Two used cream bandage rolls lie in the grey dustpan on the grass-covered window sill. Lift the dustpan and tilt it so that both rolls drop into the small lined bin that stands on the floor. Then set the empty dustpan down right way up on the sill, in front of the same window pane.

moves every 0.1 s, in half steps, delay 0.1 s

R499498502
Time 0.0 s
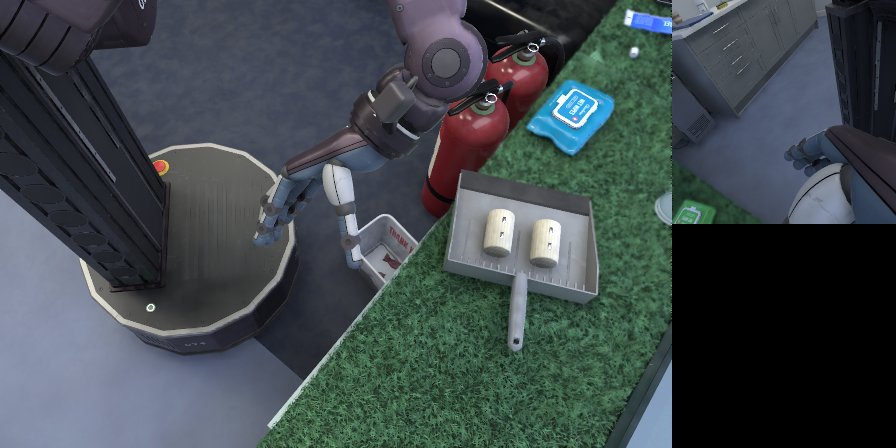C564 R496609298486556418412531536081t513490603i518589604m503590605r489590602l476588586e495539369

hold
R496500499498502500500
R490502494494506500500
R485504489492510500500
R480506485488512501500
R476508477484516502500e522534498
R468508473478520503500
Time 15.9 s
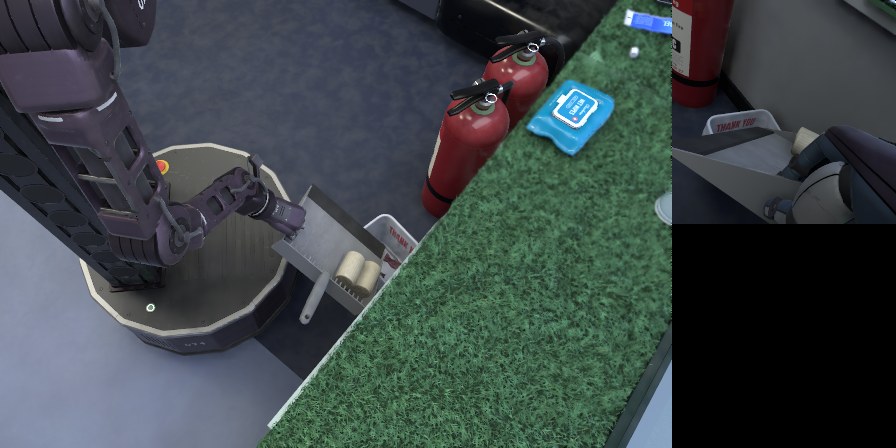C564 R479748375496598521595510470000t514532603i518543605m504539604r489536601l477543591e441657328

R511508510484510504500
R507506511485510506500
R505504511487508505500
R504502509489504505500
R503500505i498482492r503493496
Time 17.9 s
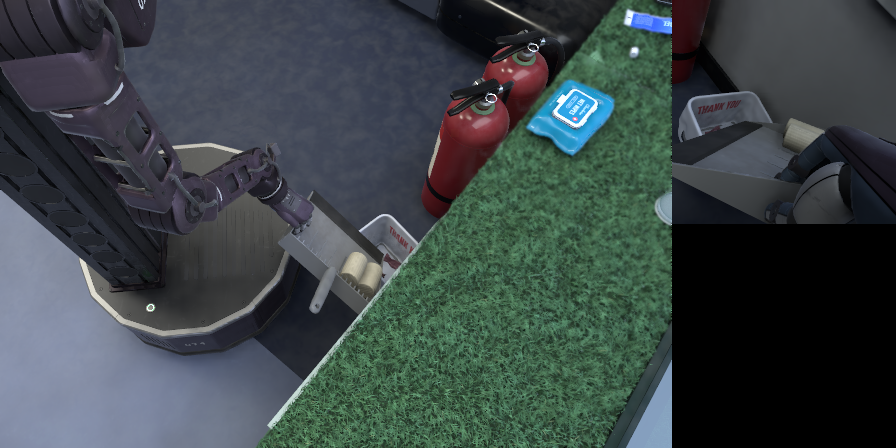C564 R482751378491599507590511459000t511530604i518542605m504540604r489538601l477543591e443659339

R501496512481508497500
R499494511481508497500
R496492509485504498500t497530484i499484492
R498492509489502499500l501499500
R499496504493500498500
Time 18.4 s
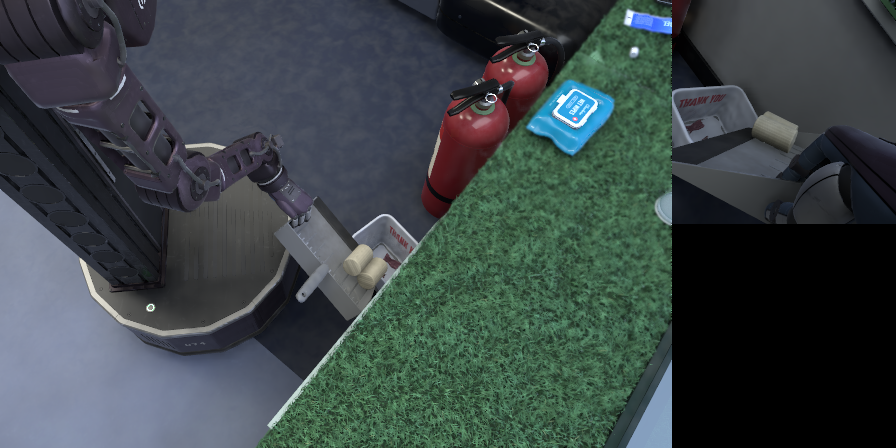C564 R481750380492600495588505452000t511531604i517543605m504540604r490537601l476543591e444659348

hold
R498498500498500499500
R500498500m501488491l499500500
Rl501500500
hold
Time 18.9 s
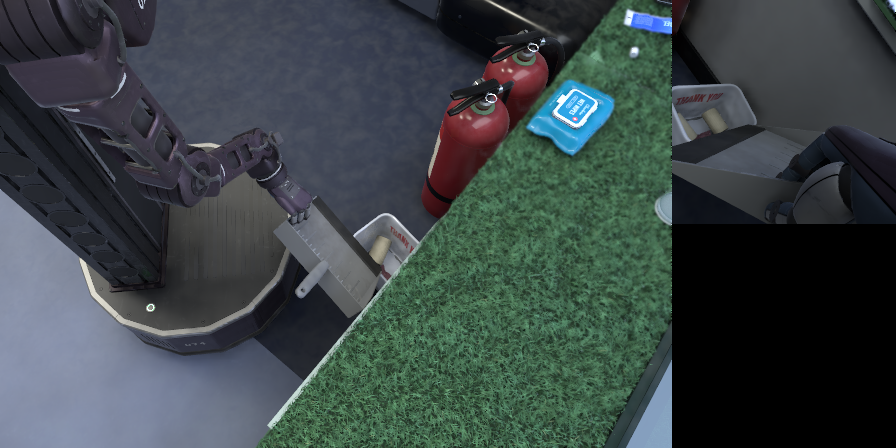C564 R481750380492599493588504452000t511531604i517543605m504540604r490537601l477542591e444659349

hold
hold
hold
hold
hold
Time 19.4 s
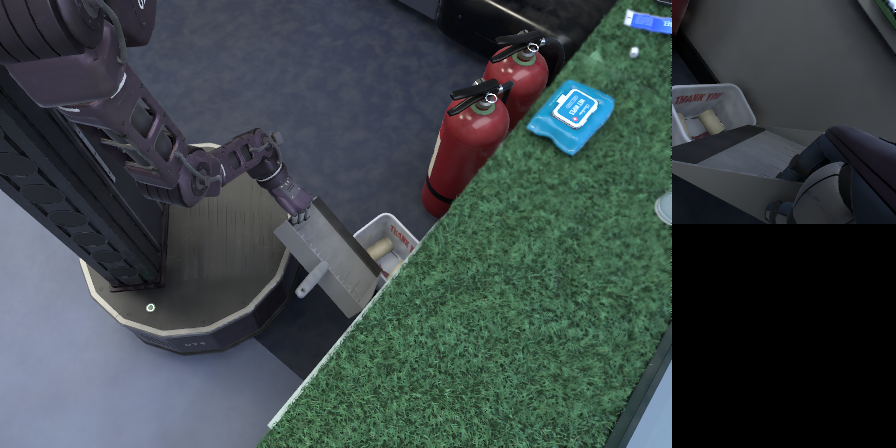C564 R481750380492599493588504452000t511531604i517543605m503540603r490537601l478542591e444659349

hold
Rt498530484i499485493
hold
hold
hold
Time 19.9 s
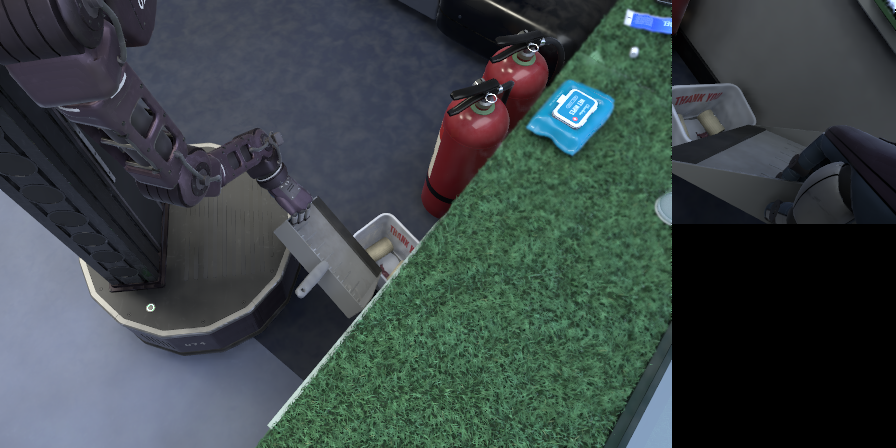C564 R481750380492599493588504452000t511531604i517543605m503540603r490537601l478542591e444659349

Rm502487490r503490493
hold
hold
hold
hold
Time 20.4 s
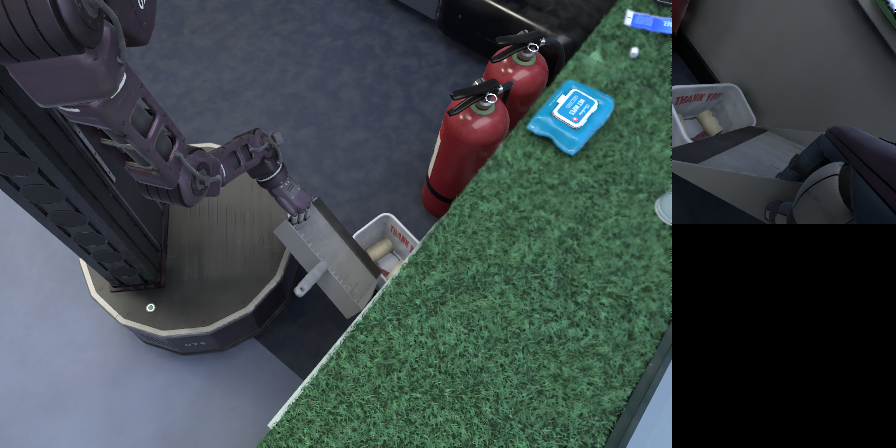C564 R481750380492599493588504452000t512531604i517543605m503539603r490537601l478542591e444659349

hold
R501492504502498500500
R502486508508496498500
R503474512516492496500
R501462514519488495500e495498439
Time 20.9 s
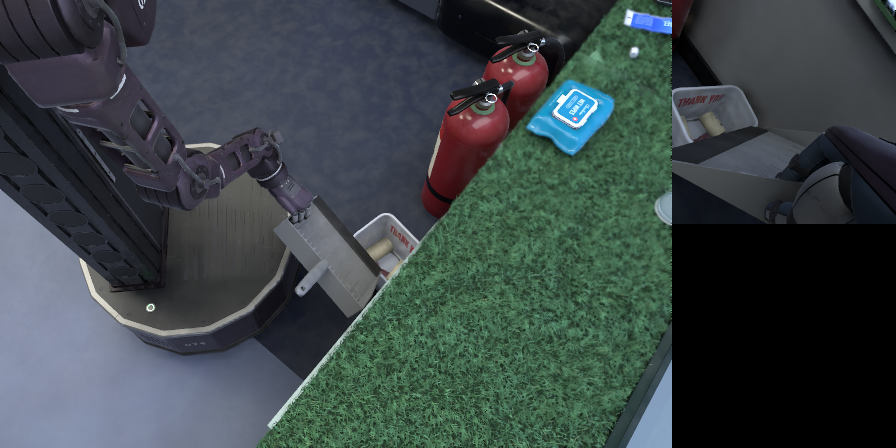C564 R481749381492600495588505453000t512531604i517543605m503539603r490537601l478542591e443659347

R500444516525484494500
R501430518529482493500
R499416519530478488500
R498408515527476485500
R495402514527474483500e498478420
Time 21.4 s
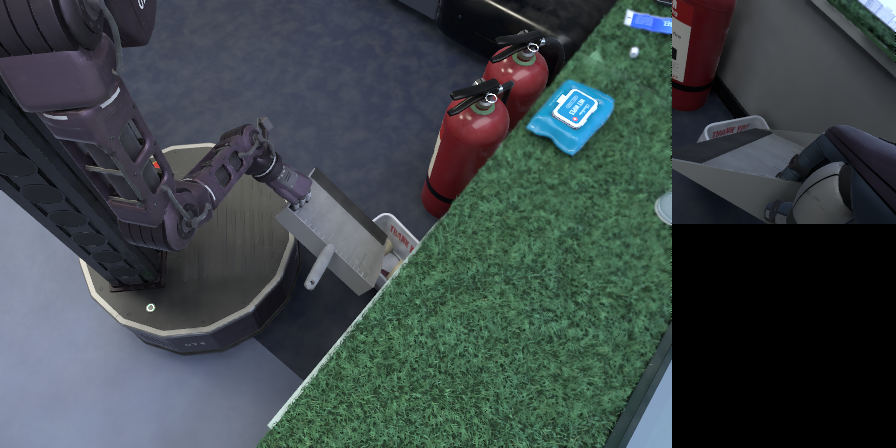C564 R482735386496599516594509467000t512531604i518543605m503539603r490536600l478542591e441658329

R497396511524474482500e503474423
R498394509521474478500e503472431
R498394509520474474500e500470436
R501396506518474473500
R505400503515476471500
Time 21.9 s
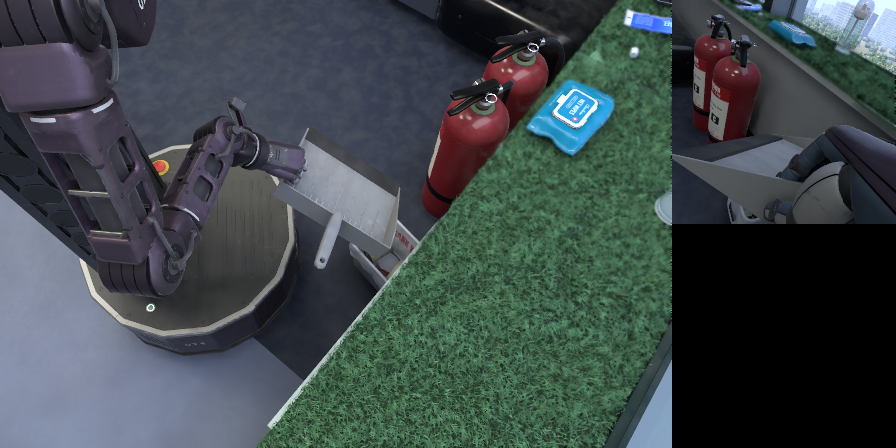C564 R481709388505593536599498490000t512531604i517544606m503538602r491534599l478542591e441651311

R519408495511478468500
R536418487506480466500
R563440472501482463500e532464457
R585464460497488466500t497530485i499483492r501495497
R599484452495494470500
